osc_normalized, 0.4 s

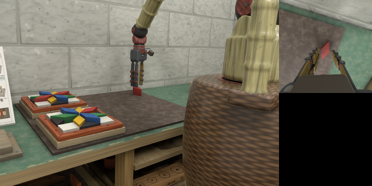R 726 -276 939, -1 0 -100, 13 -99 0, 47. Base. Camera -138 673 1186, 65 -73 -23, -74 -67 5

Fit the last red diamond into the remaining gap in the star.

[-0.002, 0.000, -0.102, 0.000, 0.000, 0.000, 0.29, 0.000, 0.000, 0.000]
